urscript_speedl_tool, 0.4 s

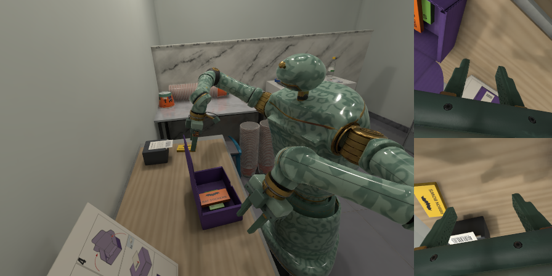R -93 445 792, -24 97 -3, 10 0 -100, 85. L 78 454 366, -50 87 1, 43 25 -87, 41. Base. Camera 567, -3 47 88, 100 6 0

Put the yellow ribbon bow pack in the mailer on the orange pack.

speedl(in_tool([-0.049, -0.233, 0.042, 0.07, -0.01, 0.27]), a=5) # right
rq_move(48) # right
speedl(in_tool([0.000, 0.000, 0.000, 0.00, 0.00, 0.00]), a=5) # left
rq_move(160) # left
set_base([0.000, 0.000, 0.000])
